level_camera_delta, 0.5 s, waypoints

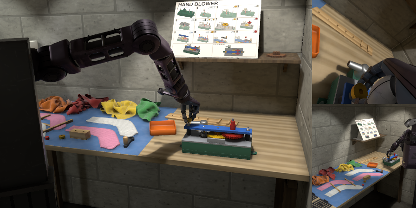R 119 451 1248, 2 100 0, 68 -2 74, 21, tips 14 22 104, 20 56 105, 6 55 105, -9 36 47, -18 35 43. Base. Camera 579, -1 29 96, 100 4 0

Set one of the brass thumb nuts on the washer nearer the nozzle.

R501508501500500500485t503526490i498486495m499489495r500499500l500500500 B500500500
